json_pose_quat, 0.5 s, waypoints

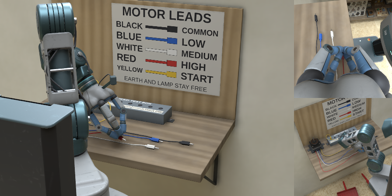R 406 69 63, -8 -64 -76, -63 62 -46, 7, tips 0 -11 158, 9 0 159, 0 15 161, -14 0 160. Camera -833 -554 719, 86 36 -37, 39 -92 0
{"arm": {"position": [0.406, 0.069, 0.063], "rotation": [0.152, 0.304, -0.888, 0.309], "gripper": 0.007, "thumb": [0.000, -0.011, 0.158], "index": [0.009, 0.000, 0.159], "middle": [0.000, 0.015, 0.161], "ring": [-0.014, 0.000, 0.160]}}

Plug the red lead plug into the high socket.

{"arm": {"position": [0.466, 0.099, 0.102], "rotation": [0.073, 0.322, -0.933, 0.143], "gripper": 0.000, "thumb": [0.000, -0.007, 0.155], "index": [0.004, 0.000, 0.155], "middle": [0.000, 0.001, 0.155], "ring": [-0.002, 0.000, 0.155]}}
